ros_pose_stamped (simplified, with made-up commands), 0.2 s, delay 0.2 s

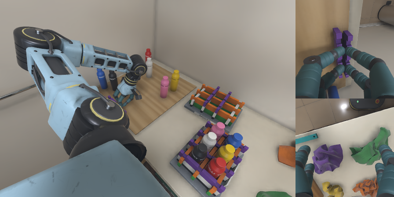R 379 -285 1163, 0 0 -100, 0 100 0, 112, tips 19 -66 131, 19 66 131, -19 66 131, -19 -66 131. L 190 544 966, -39 15 -91, -91 -25 34, 0, tips 19 8 131, 19 -7 131, -19 -7 131, -19 7 131. Base. Head 62 45. Camera 90 73 1453, 33 62 -71, 88 -47 0
right_pose: {position: {x: 0.3788, y: -0.2848, z: 1.1631}, orientation: {x: -0.001, y: -1.000, z: 0.000, w: 0.001}}
right_gripper: {position: 0.1117}
right_thumb: {thumb_x: 0.0186, thumb_y: -0.0658, thumb_z: 0.1312}
right_index: {index_x: 0.0186, index_y: 0.0657, index_z: 0.1312}
right_middle: {middle_x: -0.0186, middle_y: 0.0657, middle_z: 0.1312}
right_ring: {ring_x: -0.0186, ring_y: -0.0657, ring_z: 0.1312}
left_pose: {position: {x: 0.1901, y: 0.5438, z: 0.9663}, orientation: {x: 0.763, y: -0.611, z: -0.202, w: 0.063}}
left_gripper: {position: 0.0000}
left_thumb: {thumb_x: 0.0187, thumb_y: 0.0077, thumb_z: 0.1309}
left_index: {index_x: 0.0186, index_y: -0.0069, index_z: 0.1311}
left_middle: {middle_x: -0.0186, middle_y: -0.0073, middle_z: 0.1315}
left_ring: {ring_x: -0.0186, ring_y: 0.0071, ring_z: 0.1312}
base: {forward: 0.0000, left: 0.0000, turn_left: 0.000}
head: {pan: 1.081, tilt: 0.785}

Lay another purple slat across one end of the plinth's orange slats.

right_pose: {position: {x: 0.3789, y: -0.2848, z: 1.1631}, orientation: {x: -0.001, y: -1.000, z: -0.001, w: 0.001}}
left_pose: {position: {x: 0.1844, y: 0.5457, z: 0.9570}, orientation: {x: 0.763, y: -0.611, z: -0.202, w: 0.063}}
left_gripper: {position: 0.0004}
left_thumb: {thumb_x: 0.0187, thumb_y: 0.0036, thumb_z: 0.1297}
left_index: {index_x: 0.0186, index_y: -0.0004, index_z: 0.1294}
left_middle: {middle_x: -0.0186, middle_y: 0.0004, middle_z: 0.1288}
left_ring: {ring_x: -0.0186, ring_y: 0.0003, ring_z: 0.1292}
base: {forward: -0.0001, left: 0.0002, turn_left: 0.000}
